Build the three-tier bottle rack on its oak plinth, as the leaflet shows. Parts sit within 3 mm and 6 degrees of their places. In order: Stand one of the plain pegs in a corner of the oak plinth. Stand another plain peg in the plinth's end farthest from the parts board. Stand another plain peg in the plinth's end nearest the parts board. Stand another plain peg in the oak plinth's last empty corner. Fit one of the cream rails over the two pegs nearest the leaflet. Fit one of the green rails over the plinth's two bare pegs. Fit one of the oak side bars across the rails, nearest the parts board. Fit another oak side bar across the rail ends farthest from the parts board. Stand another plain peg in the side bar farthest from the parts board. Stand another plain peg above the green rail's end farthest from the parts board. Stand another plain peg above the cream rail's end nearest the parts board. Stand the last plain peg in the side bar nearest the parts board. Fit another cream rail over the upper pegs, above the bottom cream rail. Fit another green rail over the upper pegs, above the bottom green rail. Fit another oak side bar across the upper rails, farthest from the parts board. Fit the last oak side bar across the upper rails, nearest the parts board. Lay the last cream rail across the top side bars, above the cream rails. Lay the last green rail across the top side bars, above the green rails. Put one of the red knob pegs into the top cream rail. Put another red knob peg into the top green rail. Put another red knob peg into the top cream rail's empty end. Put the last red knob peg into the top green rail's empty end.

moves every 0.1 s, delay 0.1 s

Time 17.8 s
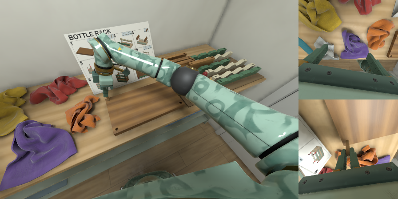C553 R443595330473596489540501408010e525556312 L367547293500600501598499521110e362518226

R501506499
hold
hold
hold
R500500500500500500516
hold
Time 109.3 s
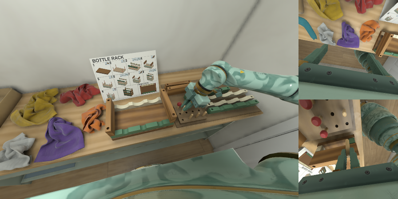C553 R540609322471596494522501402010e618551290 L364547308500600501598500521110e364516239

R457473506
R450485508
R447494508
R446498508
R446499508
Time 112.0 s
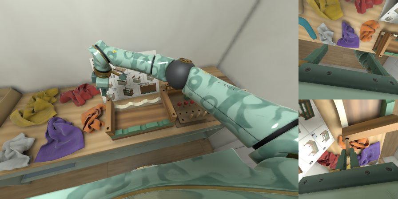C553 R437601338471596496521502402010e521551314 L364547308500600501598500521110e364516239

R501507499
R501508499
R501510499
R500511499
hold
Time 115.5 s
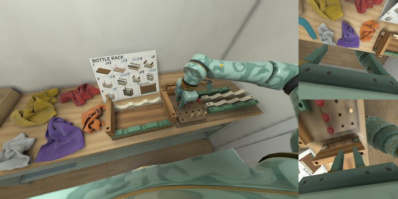C553 R538610325495600500521501402026e608549302 L364547308500600501598500521110e364516239

R543527494500500496500
R536526495
R525522497500500498500
R514518498
R505512499
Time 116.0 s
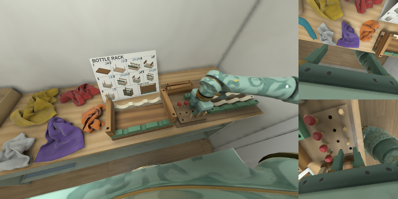C553 R558623323499600500522500402026e619550290 L364547308500600501598500521110e364516239

hold
hold
hold
hold
hold
R501505500
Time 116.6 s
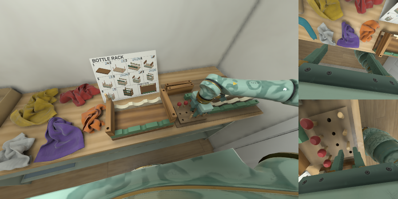C553 R559626323500600500522500402026e619551289 L364547308500600501598500521110e364516239

R501511499500500499500
R500516499e497503504
R500518500
R500515500
R500511499
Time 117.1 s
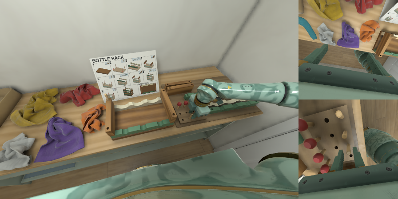C553 R560634323501600500522500402026e618552290 L364547308500600501598500521110e364516239

R500506499
hold
hold
R500499500501500500474
hold
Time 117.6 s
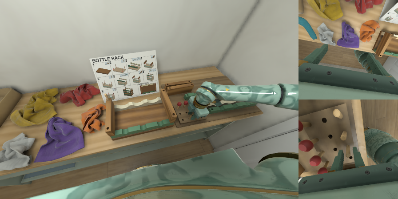C553 R559636322501600500522500402026e618554291 L364547308500600501598500521110e364516239

R500499500500500500500
hold
R500499500
R500494500
R500488500
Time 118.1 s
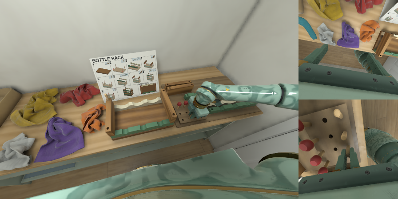C553 R559635322501600500522500402010e618554291 L364547308500600501598500521110e364516239

R500482500
R500480500
R501482500
R500488499
R500493499
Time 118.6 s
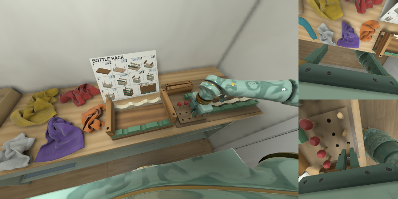C553 R559627323501600500522500402010e619551289 L364547308500600501598500521110e364516239

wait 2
R500500500
R499499500
R496492500
R491484500
R481474501
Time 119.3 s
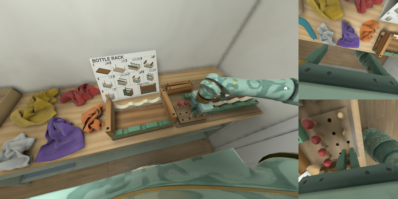C553 R559624322501600500521500402010e619550289 L364547308500600501598500521110e364516239

R471467501
R465462502
R462461502e477489528
R460462502e472487530
R457466501e467488531
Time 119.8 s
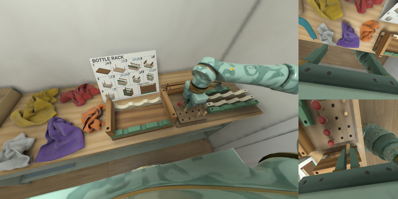C553 R544607323501600501522501402010e611546300 L364547308500600501598500521110e364516239

R453478499500500501500
R448489497
R447497491
R448499485
R449500481
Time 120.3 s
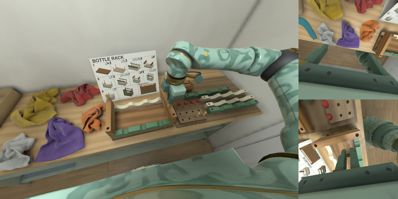C553 R518597322501600501521500402010e589544316 L364547308500600501598500521110e364516239

R448500480
R448500480
R449499480
R449499480
R448500480
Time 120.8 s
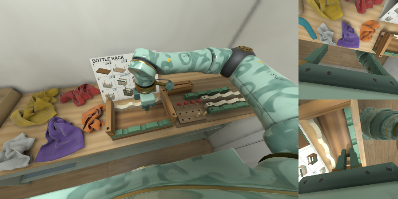C553 R491597312502600501521501402010e561546323 L364547308500600501598500521110e364516239

R449500481
R449500481
R449500481
R450500481
R456503483
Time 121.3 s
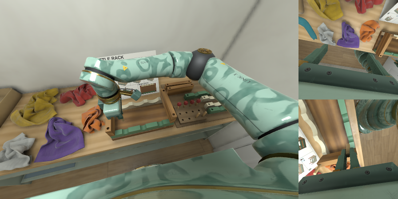C553 R466597303502600501521501402010e532547320 L364547308500600501598500521110e364516239

R465507486
R479511493
R491513498
R498509500
R500503500500500501500
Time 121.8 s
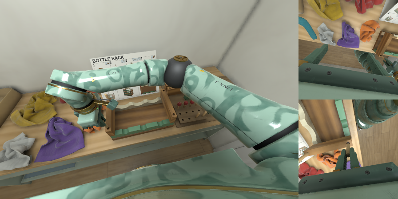C553 R448602297501600502522502402010e517549313 L364547308500600501598500521110e364516239

R501500500
hold
hold
hold
R500502501
R500504501
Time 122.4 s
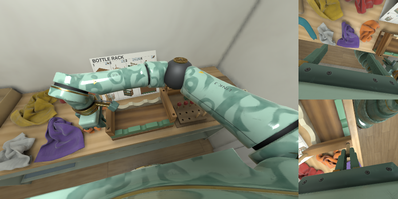C553 R448602297500600502522502402010e518550313 L364547308500600501598500521110e364516239

R501507500499500499500
R501508500
R501510499500500500500
R501511499
R501507500
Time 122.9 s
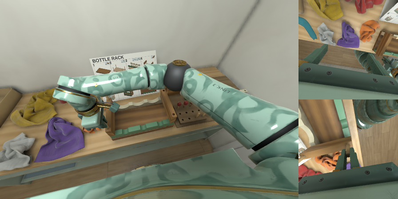C553 R448606297501600501522501402010e518552313 L364547308500600501598500521110e364516239

hold
hold
hold
R500501500500500500516
hold
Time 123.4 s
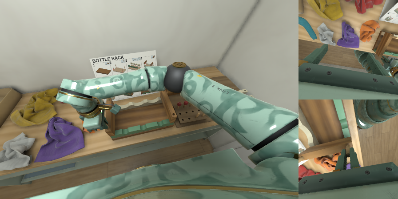C553 R448608297501600501522501402013e518553313 L364547308500600501598500521110e364516239

hold
hold
R501495500
R501487500
R504478501
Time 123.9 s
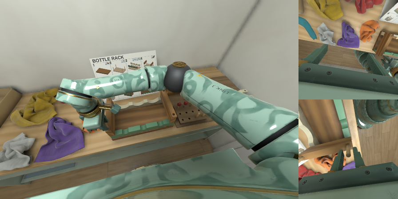C553 R448607297501600501522501402026e518553313 L364547308500600501598500521110e364516239

R510471504
R523476509
R538491515
R548503519
R551508521
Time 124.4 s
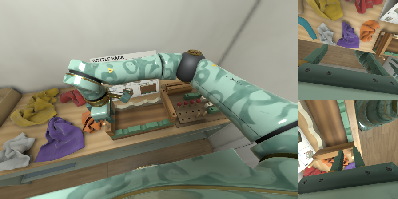C553 R460598302500600501522501402026e527547318 L364547308500600501598500521110e364516239

R551508521
R552508520
R552508520500500499500
R552508521
R552508520
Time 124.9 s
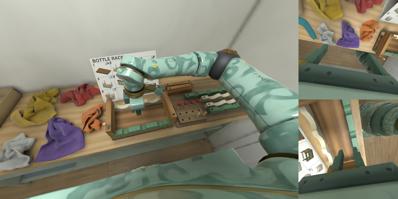C553 R487602313500600501522501402026e555549323 L364547308500600501598500521110e364516239

R552508519
R552508516
R553508512
R554508508
R555508505
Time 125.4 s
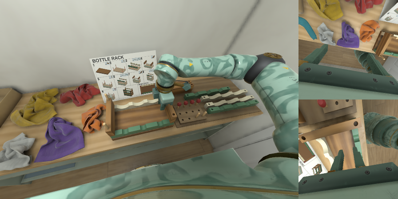C553 R515606321500600501522501402026e583549318 L364547308500600501598500521110e364516239

R555509503
R554512503
R553515504
R552518504
R551520503
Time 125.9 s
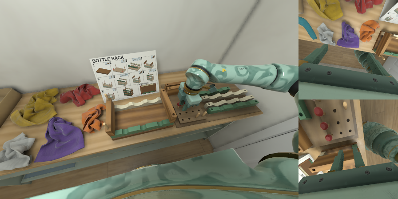C553 R543612323500600500522500402026e609548302 L364547308500600501598500521110e364516239

R551521503
R547520503501500499500
R541518502
R529516501
R517515501
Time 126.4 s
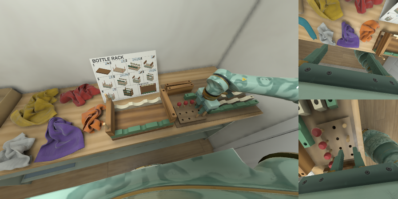C553 R567623325500600501522500402026e622547285 L364547308500600501598500521110e364516239

R507511501
hold
hold
hold
hold
hold
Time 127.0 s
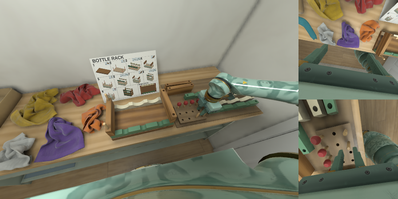C553 R570627325501600501522501402026e623548283 L364547308500600501598500521110e364516239

R501505499499500500500
R501511499
R501516499
R500518499
R499516499
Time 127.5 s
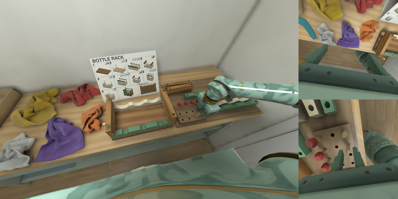C553 R570632325501600500522500402026e623549284 L364547308500600501598500521110e364516239

R500511500500500501500
R500506500
hold
hold
R500499500500500500474
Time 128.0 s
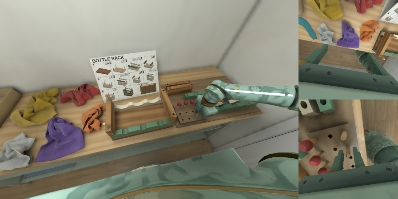C553 R570636325500600500522500402026e622551285 L364547308500600501598500521110e364516239

hold
hold
hold
R500498499
R500494499
R500488500
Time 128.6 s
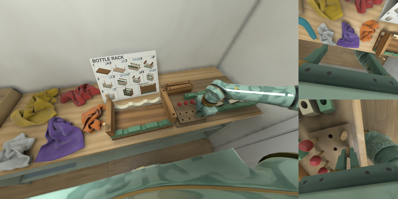C553 R570636325500600499522499402010e622551285 L364547308500600501598500521110e364516239

R501482500
R501479500
R500482500
R500488499
R500494499
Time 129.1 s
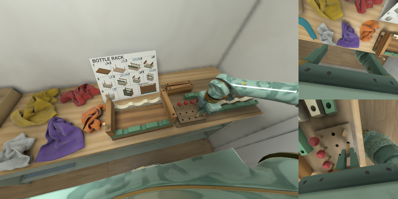C553 R570627325500600500522500402010e623548283 L364547308500600501598500521110e364516239

hold
R500499500
hold
R499499500
R496494502e498495505
R491487506e496494509
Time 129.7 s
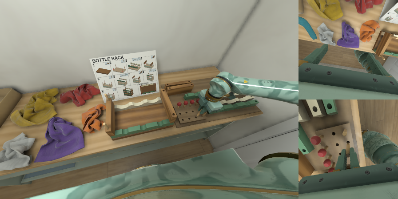C553 R570626325500600499522499402010e624548283 L364547308500600501598500521110e364516239

R480480513e490499517
R469477518e483502526
R462475522e477500533
R460474524
R460474524
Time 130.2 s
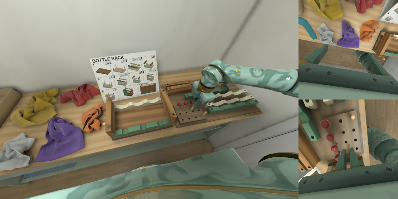C553 R558616332500600499522499402010e617547294 L364547308500600501598500521110e364516239

R459475524
R459476525501500500500
R458477525
R458478525501500501500
R459482524
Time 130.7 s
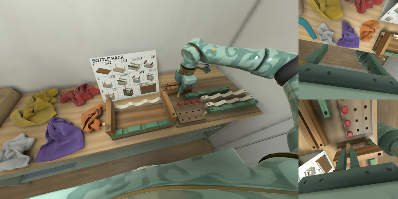C553 R536602346501600500522500402010e599544311 L364547308500600501598500521110e364516239

R464491522
R471501518
R482509511
R492512505
R499509501
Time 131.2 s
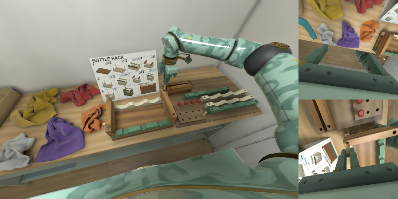C553 R519599356500600500522500402010e581543319 L364547308500600501598500521110e365516239

hold
hold
hold
hold
R501502499
R501504498
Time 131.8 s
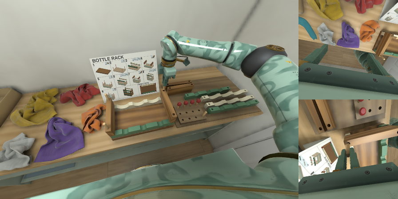C553 R519602356500600501522501402010e581544319 L364547308500600501598500521110e364516239

R500507498
R500508499
R500510500
R500511499
R500507499
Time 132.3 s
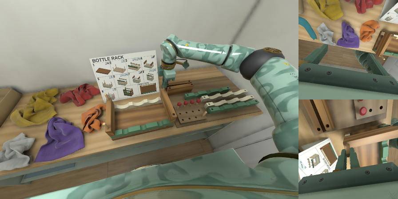C553 R519606356500600501522501402010e581546319 L364547308500600501598500521110e364516239

hold
hold
R500501500499500500516
hold
hold
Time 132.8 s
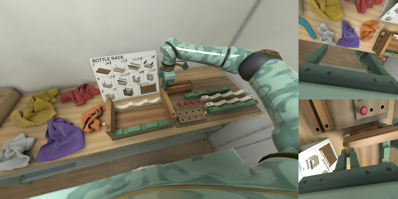C553 R519607356500600501522501402015e580547319 L364547308500600501598500521110e364516239

hold
R500494499
R500486499
R502476499501499500500
R505468498500497500500
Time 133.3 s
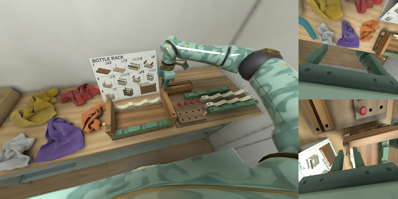C553 R519605356500600500522500402026e580546319 L364547308500600501598500521110e364516239

R511471495499492501500
R519484491499486503500
R524497488499483503500
R526502488499481503500
R526505487498481503500
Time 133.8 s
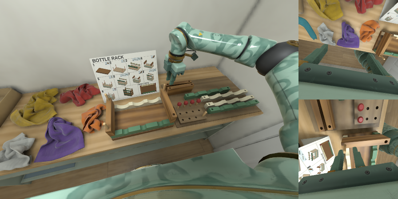C553 R526595353497600499539501408026e589540316 L364547308500600501598500521110e364516239

R526509487498481503500
R526512487497481503500
R526513488497481503500
R526514487497481502500
R526514487498481502500
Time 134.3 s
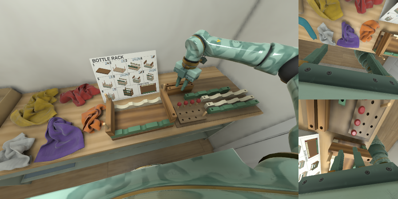C553 R539600346492599493569500427026e602541308 L364547308500600501598500521110e364516239

R526514487497481502500
R526514487497481502500
R526514487497481502500
R527514487497481501500
R527514487497482501500
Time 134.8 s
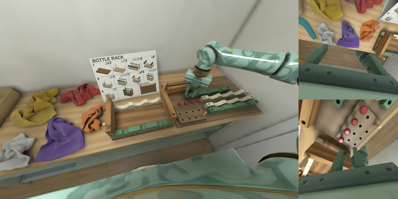C553 R553608339492599485590500456026e611543300 L364547308500600501598500521110e364516239

R527514487496481501500
R527514487496481500500
R527513487496481500500
R528514487497481500500
R528514487497481500500
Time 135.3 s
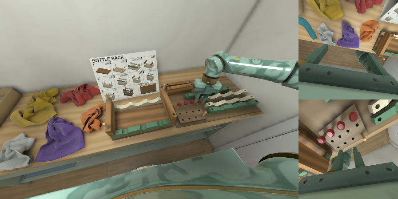C553 R568615332498597477599500489026e616543294 L364547308500600501598500521110e364516239

R526514488497482500500
R522512490497485499500
R516512493498489499500
R510514495499493499500
R505511497499496500500
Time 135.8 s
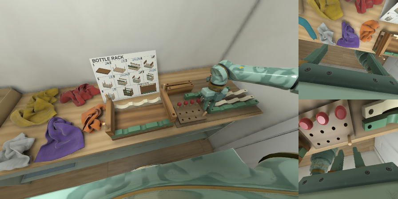C553 R580623327506596472598500519026e619544290 L364547308500600501598500521110e364516239

R502505499
R501501500
hold
hold
hold
R500505499
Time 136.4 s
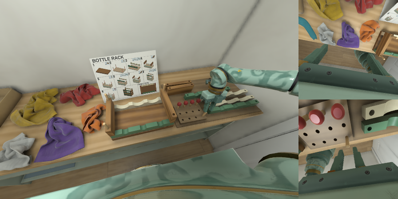C553 R581626326507596471598500522026e619545290 L364547308500600501598500521110e364516239

R500511498
R500516499
R500518500e495504506
R500516500
R500511499
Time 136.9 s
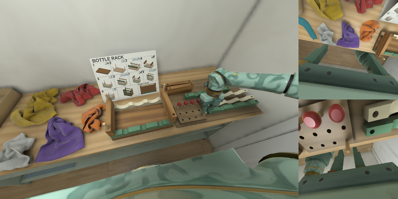C553 R581632326507595471597500522026e618547292 L364547308500600501598500521110e364516239

R500506499
R500501500501500500500
hold
hold
hold
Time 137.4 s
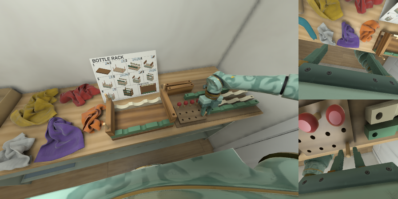C553 R581635326507596472598500522026e617548292 L364547308500600501598500521110e364516239

R500500499500500500474
hold
hold
hold
R500496500
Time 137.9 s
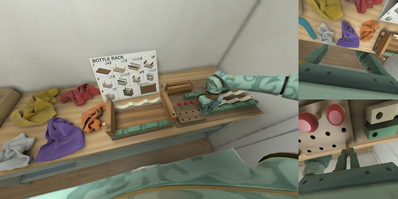C553 R581635326507596472598500522010e617548292 L364547308500600501598500521110e364516239

R500491500
R500485500
R500480500
R500480500
R500485499
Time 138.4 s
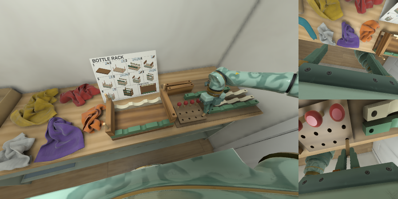C553 R581628326507596472598500522010e619546291 L364547308500600501598500521110e364516239

R500491499
hold
hold
hold
R495493499
R487486497
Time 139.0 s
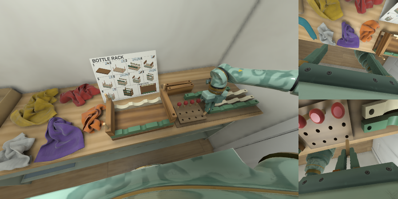C553 R581625326507596472598500522010e619544290 L364547308500600501598500521110e364516239

R473480494
R461477490
R454476489
R451475489
R450475488
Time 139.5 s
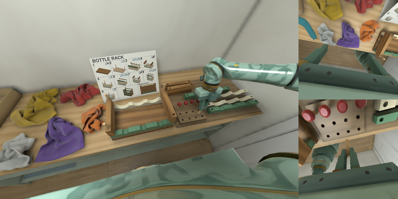C553 R566615322507596472598499522010e616543295 L364547308500600501598500521110e364516239

R450475488499501501500
R450475488e472492526
R452476488e470492525
R456480489
R463487491499500501500
